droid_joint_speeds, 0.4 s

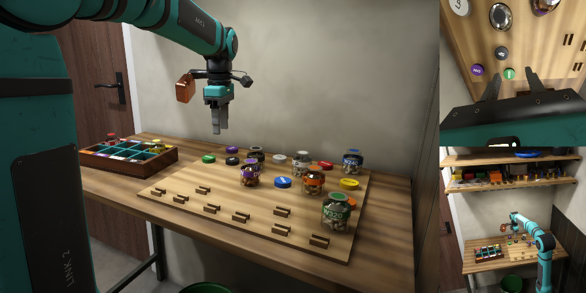R joints -7 -2 103 0 79 -89, 636 67 128, 0 1 -100, -99 -10 0, 52. Camera -65 -295 331, 84 44 -31, 46 -89 -2

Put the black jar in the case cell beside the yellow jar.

[0.34, 0.04, 0.00, 0.00, -0.03, -0.34, 0.53]
